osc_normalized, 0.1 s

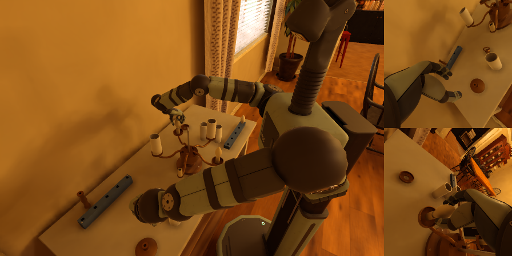R 498 -403 968, -2 -1 -100, -89 -45 2, 35, tips 13 15 105, 20 62 106, 5 63 106, -8 35 48. L 525 241 1089, -1 1 -100, -71 71 2, 42, tips 13 -12 104, 20 -66 106, 5 -67 106, -8 -34 55. Base. Camera 380 552 1642, 3 -80 -60, -100 -2 -2

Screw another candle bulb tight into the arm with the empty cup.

[-0.001, -0.001, 0.003, 0.001, -0.005, 0.330, 0.00, -0.003, 0.010, 0.000, 0.000, 0.000, 0.000, 0.000, 0.000, 0.000, 0.000, -0.002, 0.011, 0.000, 0.000, 0.000, 0.000, 0.000, 0.000, -0.04, 0.000, 0.000, 0.000, 0.000, 0.000, 0.000, 0.000, 0.000, 0.000, 0.000, 0.000, 0.000, 0.000, 0.000, 0.000]
